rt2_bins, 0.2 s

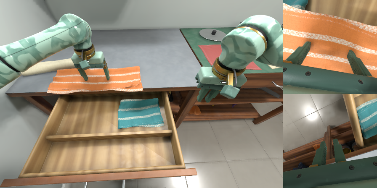R 465 -243 831, 0 0 -100, 18 98 0, 18. L 634 184 794, 0 0 -100, 2 100 0, 92. Base. Head -3 52. Camera 241 -4 1158, 61 -3 -79, -5 -100 0

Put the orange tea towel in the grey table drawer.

0 128 128 128 128 128 128 212 128 128 128 128 130 128 49 128 128 128 128 128
